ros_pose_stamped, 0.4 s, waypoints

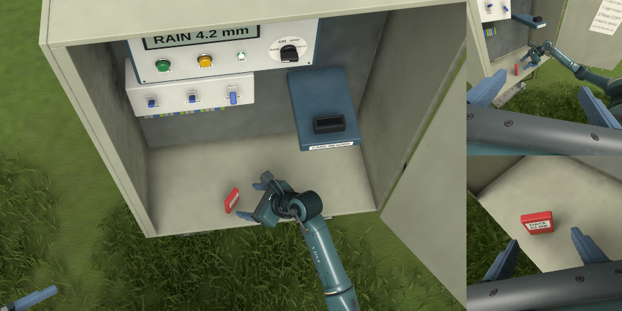R 624 -230 77, 44 58 -68, 81 -58 3, 79. L 294 131 412, 46 -83 -31, -88 -48 -3, 110. Camera 77 -179 1343, 48 -2 -88, -11 -99 -4
right_pose: {position: {x: 0.6237, y: -0.2300, z: 0.0772}, orientation: {x: -0.814, y: -0.424, z: -0.359, w: 0.170}}
right_gripper: {position: 0.0786}
left_pose: {position: {x: 0.2944, y: 0.1308, z: 0.4123}, orientation: {x: 0.691, y: -0.419, z: 0.512, w: 0.291}}
left_gripper: {position: 0.1100}

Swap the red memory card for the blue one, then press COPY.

right_pose: {position: {x: 0.6029, y: -0.3525, z: 0.0452}, orientation: {x: -0.766, y: -0.597, z: -0.188, w: 0.145}}
left_pose: {position: {x: 0.2946, y: 0.1308, z: 0.4122}, orientation: {x: 0.691, y: -0.419, z: 0.512, w: 0.291}}
